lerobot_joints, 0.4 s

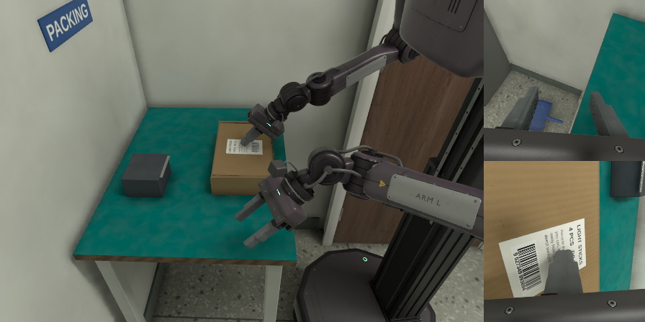R joints -25 17 -12 102 11 -37 111, 439 -257 92, 65 -9 -75, 74 -11 66, 0. L joints 13 33 -71 100 51 -54 38, 482 135 155, 76 13 -64, 17 -98 1, 60. Torso joints 930. Base. Camera 531 555 685, -8 -77 -64, -99 11 -1
{"right_j1.pos": -24.6, "right_j2.pos": 17.5, "right_j3.pos": -11.8, "right_j4.pos": 102.3, "right_j5.pos": 10.7, "right_j6.pos": -36.8, "right_j7.pos": 110.6, "right_grip.pos": 0, "left_j1.pos": 13.3, "left_j2.pos": 33.5, "left_j3.pos": -71.2, "left_j4.pos": 100.1, "left_j5.pos": 50.8, "left_j6.pos": -54.5, "left_j7.pos": 38.1, "left_grip.pos": 55, "t1.pos": 930.5, "forward.pos": 0.0, "left.pos": 0.0, "turn_left.pos": 0.0}

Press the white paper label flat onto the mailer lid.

{"right_j1.pos": -24.2, "right_j2.pos": 17.1, "right_j3.pos": -11.7, "right_j4.pos": 101.2, "right_j5.pos": 10.6, "right_j6.pos": -36.2, "right_j7.pos": 110.5, "right_grip.pos": 0, "left_j1.pos": 13.3, "left_j2.pos": 33.4, "left_j3.pos": -70.9, "left_j4.pos": 99.9, "left_j5.pos": 50.3, "left_j6.pos": -54.5, "left_j7.pos": 38.3, "left_grip.pos": 55, "t1.pos": 930.4, "forward.pos": 0.0, "left.pos": 0.0, "turn_left.pos": 0.0}
